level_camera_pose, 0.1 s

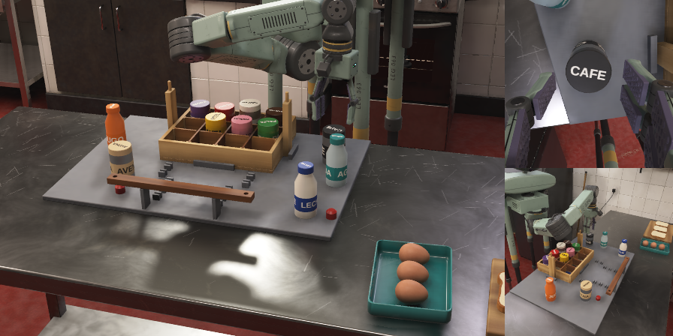R 163 723 1618, -3 100 -4, -88 0 47, 65. Base. Camera 1738, -1 47 88, 100 3 0
R541681654497600496412500547065 B500500500

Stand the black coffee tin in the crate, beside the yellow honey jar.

R541682654500600500412500547065
